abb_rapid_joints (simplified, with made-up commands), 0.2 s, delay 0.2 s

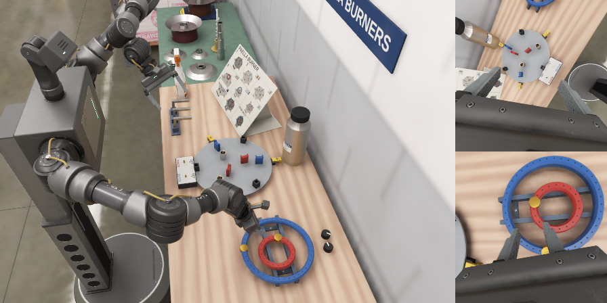R joints 93 40 -117 85 -43 -13 -54, 676 -331 1016, 47 5 -88, 12 -99 1, 43. L joints 127 23 -80 138 -81 10 -47, 419 89 1328, 45 -22 -87, -88 -25 -40, 110. Torso joints 878. Base. Camera 459 -1024 2138, 11 70 -71, 99 -16 -1
T_ROB_R: MoveAbsJ [93.0,39.9,-116.9,84.8,-43.2,-13.0,-53.6], v10, fine, tool0;
T_ROB_R: g_MoveTo 43.1;
T_ROB_L: MoveAbsJ [127.1,22.7,-80.2,137.5,-81.0,10.3,-47.2], v10, fine, tool0;
T_ROB_L: g_MoveTo 110.0;
Set_torso [878.1];
Set_base [0.0,0.0,0.0];

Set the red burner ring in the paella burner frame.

T_ROB_R: MoveAbsJ [87.6,42.6,-116.8,69.4,-37.2,-7.3,-58.9], v400, fine, tool0;
T_ROB_L: MoveAbsJ [127.1,22.8,-80.2,137.5,-81.0,10.3,-47.3], v10, fine, tool0;
Set_base [-0.1,0.0,0.0];
